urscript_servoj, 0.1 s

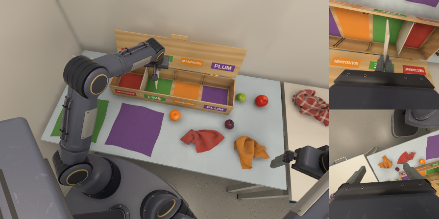R joints 22 -7 6 76 -19 104 -22, 305 -418 472, 0 0 -100, 0 100 0, 110. L joints -26 45 -23 77 -17 46 37, 622 156 206, 32 11 -94, -32 95 0, 3. Torso joints 567. Base. Camera 92 -141 1003, 39 19 -90, 44 -90 0
servoj([0.3923, -0.1170, 0.1044, 1.3200, -0.3329, 1.8212, -0.3902]) # right
rq_move(0) # right
servoj([-0.4556, 0.7878, -0.4083, 1.3502, -0.2956, 0.8101, 0.6472]) # left
rq_move(247) # left
set_torso([0.567])
set_base([0.000, 0.000, 0.0000])

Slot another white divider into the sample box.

servoj([-0.4821, 0.8497, -0.3874, 1.2736, -0.2881, 0.8439, 0.6581]) # left
rq_move(254) # left
set_base([0.000, 0.000, -0.0006])
